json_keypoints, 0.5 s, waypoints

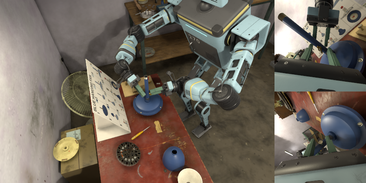R 584 41 881, -13 84 -53, -19 -54 -82, 36. L 536 58 880, 95 -30 0, -14 -45 -88, 48. Camera 958 695 1733, -31 -60 -74, -83 54 -9
{"right": {"points": [600.0, -59.4, 944.6, 589.1, 56.3, 903.9, 578.6, 26.1, 858.6]}, "left": {"points": [421.2, 93.9, 880.4, 530.8, 42.7, 849.9, 540.5, 73.2, 910.3]}}

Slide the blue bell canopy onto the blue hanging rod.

{"right": {"points": [611.2, -76.0, 956.4, 600.3, 39.8, 915.8, 589.8, 9.6, 870.4]}, "left": {"points": [407.1, 114.2, 881.6, 517.2, 64.6, 850.0, 527.9, 98.3, 908.5]}}
